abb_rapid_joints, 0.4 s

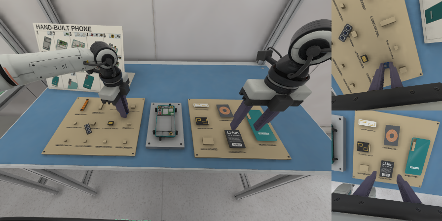R joints 119 55 -118 117 -76 80 -124, 399 -248 99, 0 1 -100, 1 -100 -1, 66. L joints 88 37 -96 88 -91 83 -49, 510 193 12, 0 0 -100, 98 -17 0, 16. Torso joints 382. Base. Head 2 50. Camera 147 3 459, 65 2 -76, 3 -100 0
T_ROB_R: MoveAbsJ [119.3,55.4,-117.7,117.1,-76.5,80.0,-124.2], vmax, fine, tool0;
T_ROB_R: g_MoveTo 66.2;
T_ROB_L: MoveAbsJ [88.4,37.3,-96.3,88.5,-91.1,82.7,-48.6], vmax, fine, tool0;
T_ROB_L: g_MoveTo 16.2;
Set_torso [382.2];
Set_base [0.0,0.0,0.0];
Set_head [2.0,49.5];

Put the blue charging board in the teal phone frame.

T_ROB_R: MoveAbsJ [119.2,55.4,-117.4,117.1,-76.5,80.2,-124.2], vmax, fine, tool0;
T_ROB_L: MoveAbsJ [93.1,36.1,-96.4,92.1,-87.7,85.3,-42.2], vmax, fine, tool0;
T_ROB_L: g_MoveTo 10.4;
